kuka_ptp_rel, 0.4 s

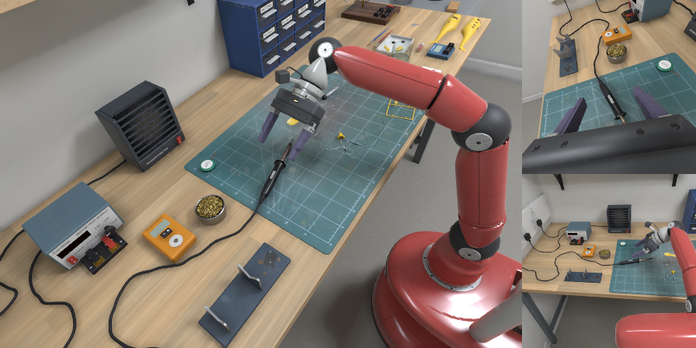R joints -5 12 6 66 46 84 110, 523 249 100, 9 77 -64, 99 -11 0, 84. Torso joints 138. Camera 193 639 587, 47 -46 -75, -78 -62 -11

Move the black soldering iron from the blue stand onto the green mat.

PTP_REL {A1 -0.08, A2 -0.19, A3 -0.15, A4 -0.12, A5 -0.24, A6 -0.32, A7 0.85}
